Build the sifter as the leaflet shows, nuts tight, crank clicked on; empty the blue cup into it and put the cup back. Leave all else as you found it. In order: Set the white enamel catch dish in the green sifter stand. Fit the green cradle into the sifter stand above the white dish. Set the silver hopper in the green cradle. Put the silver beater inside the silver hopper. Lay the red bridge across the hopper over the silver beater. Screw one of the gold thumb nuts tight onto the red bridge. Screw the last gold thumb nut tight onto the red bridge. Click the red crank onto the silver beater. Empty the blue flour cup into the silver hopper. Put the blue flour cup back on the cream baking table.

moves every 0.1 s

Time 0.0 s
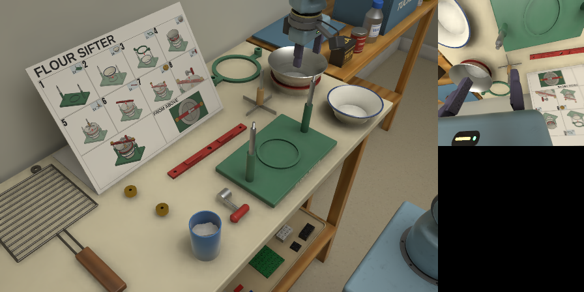C542 R545621455500600501433500426072e603557400

hold
R500498500
R500492500e500492500
R500484500e500483500
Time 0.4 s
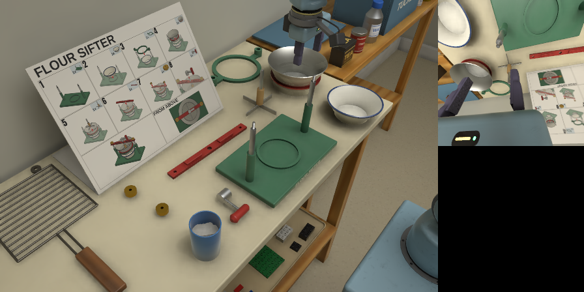C542 R545619455500600501433500426072e603556400

R500477500e500478500
R500473500e501478499
R500474500e501479499
R500479500e500480500
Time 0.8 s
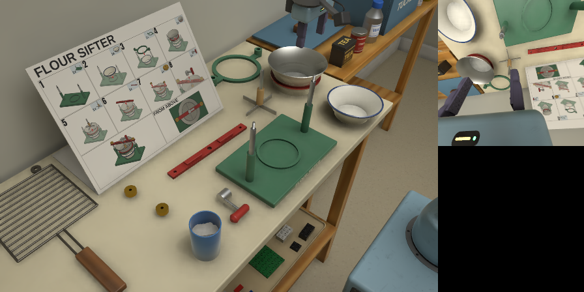C542 R545608455500600501433500426072e603547400

R500482500e500480500
R500481500e500480500
R500481500e500480500
R500481500e500480500
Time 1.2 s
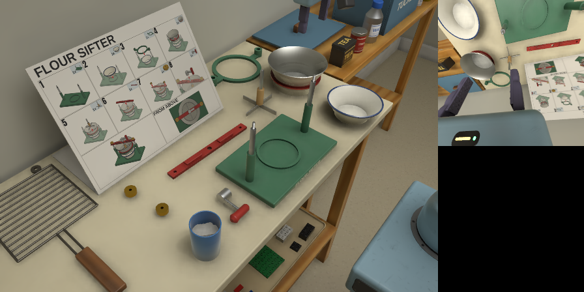C542 R545599455500600501433500426072e603538400

R500482500e500480500
R500487500e499481501
hold
hold
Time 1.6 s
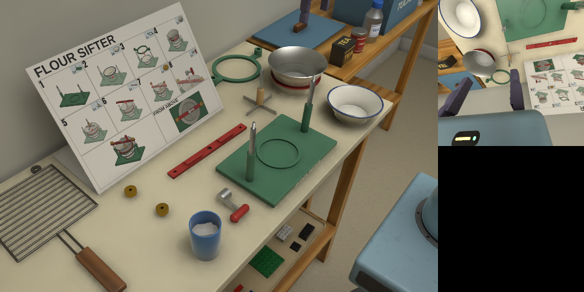C542 R545595455500600501433500426072e603531400

hold
hold
hold
R503502503499505500460
R508507507497512499460
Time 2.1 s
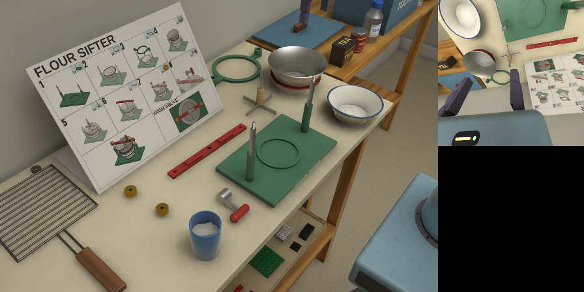C542 R545595456500600500431500428069e603531400

R514517513495521498460
R518525518493529497461
R522530522492534496500
R524531523492536495500
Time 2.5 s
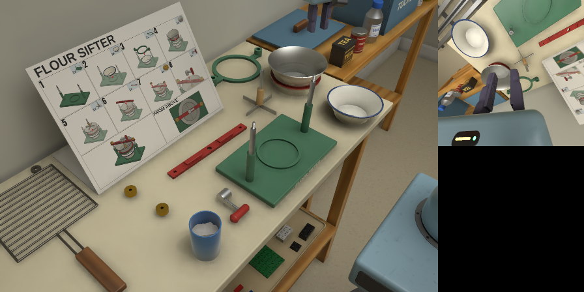C542 R553605463502599490408498461019e601533406

R525533523492537493500
R524533523492538492500
R524533523492537491500
R525533523492537490500
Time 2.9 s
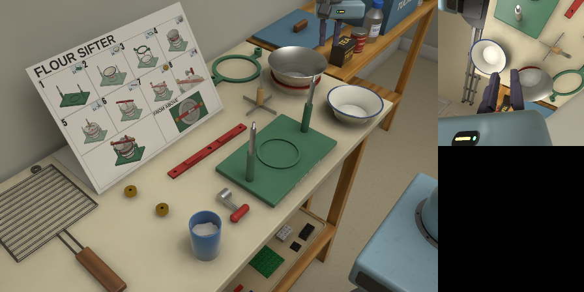C542 R564620473503597476402507517019e596538418

R524532524492536488500
R524533524492536487500
R524533523493536486500
R524532523493535485500
